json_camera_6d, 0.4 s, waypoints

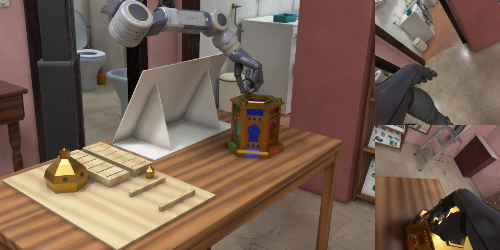R 188 -113 1476, -1 94 33, 100 -2 8, 7, tips 15 35 125, 24 55 125, 7 59 125, -10 43 56, -22 42 51. L -99 -525 2112, -1 94 33, -48 28 -83, 96, tips 15 12 123, 21 -106 124, 4 -106 125, -13 -107 122, -28 -104 102. Base. Camera 553, 1 -94 -33
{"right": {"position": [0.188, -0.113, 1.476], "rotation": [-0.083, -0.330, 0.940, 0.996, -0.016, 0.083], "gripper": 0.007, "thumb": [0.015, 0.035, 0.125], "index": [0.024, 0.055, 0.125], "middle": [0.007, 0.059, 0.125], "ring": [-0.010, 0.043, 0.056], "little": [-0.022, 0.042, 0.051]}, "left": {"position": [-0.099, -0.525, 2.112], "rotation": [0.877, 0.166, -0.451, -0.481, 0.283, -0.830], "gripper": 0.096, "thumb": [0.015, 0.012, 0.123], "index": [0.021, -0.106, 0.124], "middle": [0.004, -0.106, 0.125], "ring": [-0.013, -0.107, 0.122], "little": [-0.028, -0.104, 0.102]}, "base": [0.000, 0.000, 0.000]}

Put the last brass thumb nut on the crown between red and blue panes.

{"right": {"position": [0.191, -0.115, 1.476], "rotation": [0.660, -0.239, 0.712, 0.751, 0.224, -0.621], "gripper": 0.000, "thumb": [0.015, 0.048, 0.121], "index": [0.023, 0.052, 0.124], "middle": [0.006, 0.051, 0.121], "ring": [-0.010, 0.042, 0.056], "little": [-0.022, 0.042, 0.050]}, "left": {"position": [-0.098, -0.525, 2.112], "rotation": [0.872, 0.175, -0.457, -0.489, 0.287, -0.824], "gripper": 0.096, "thumb": [0.015, 0.012, 0.123], "index": [0.021, -0.106, 0.124], "middle": [0.004, -0.106, 0.125], "ring": [-0.013, -0.107, 0.122], "little": [-0.028, -0.104, 0.102]}, "base": [0.000, 0.000, 0.000]}
